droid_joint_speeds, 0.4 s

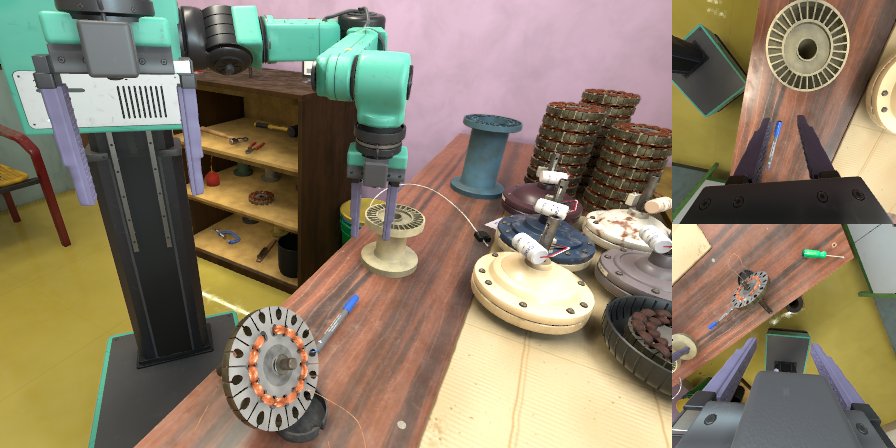R joints 108 1 -88 71 107 -98 71, 479 68 263, 0 0 -100, 0 -100 0, 80. L joints -51 97 45 121 90 -88 6, 384 365 117, -8 6 -99, 50 87 1, 38. Torso joints 686. Camera 840 108 402, -81 35 -47, 37 93 5

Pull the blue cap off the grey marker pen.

[0.00, 0.00, 0.00, 0.00, 0.00, 0.00, 0.00, 0.00, -0.06, 0.85, -0.50, -0.25, 0.22, 0.69, -0.35, 0.52, 0.000]
